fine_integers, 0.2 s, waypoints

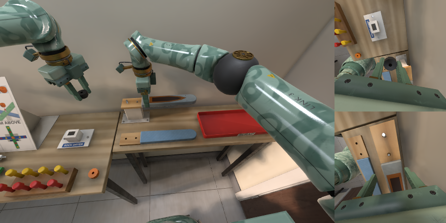R 593 15 922, -1 0 -100, 100 -7 -1, 76. L 562 236 1000, 0 -1 -100, 87 -50 0, 32. Base. Camera 177 -11 1292, 65 -10 -75, -15 -99 0
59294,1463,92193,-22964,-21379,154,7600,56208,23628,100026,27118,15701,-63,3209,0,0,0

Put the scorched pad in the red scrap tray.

59375,1588,92248,-22982,-21391,56,7600,56156,23566,100051,27125,15700,-53,2182,-6,3,1
